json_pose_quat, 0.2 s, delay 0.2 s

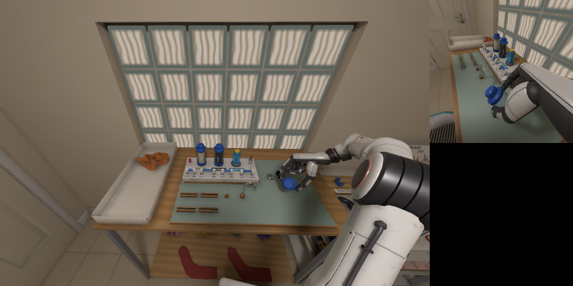R 555 -87 134, -38 29 -88, 59 81 1, 31, tips 22 31 177, 21 103 178, 9 64 89, -14 60 80, -31 59 73. Base. Camera 28 172 697, 80 16 -58, 19 -98 0
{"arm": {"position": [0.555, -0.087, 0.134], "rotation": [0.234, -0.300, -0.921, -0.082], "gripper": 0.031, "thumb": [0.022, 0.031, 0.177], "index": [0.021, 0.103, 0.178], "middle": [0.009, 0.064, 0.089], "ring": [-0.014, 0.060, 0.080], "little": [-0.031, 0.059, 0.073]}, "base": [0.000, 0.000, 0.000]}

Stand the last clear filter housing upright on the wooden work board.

{"arm": {"position": [0.536, -0.087, 0.138], "rotation": [0.330, -0.354, -0.860, -0.163], "gripper": 0.016, "thumb": [0.023, 0.051, 0.173], "index": [0.023, 0.083, 0.174], "little": [-0.030, 0.059, 0.073]}}
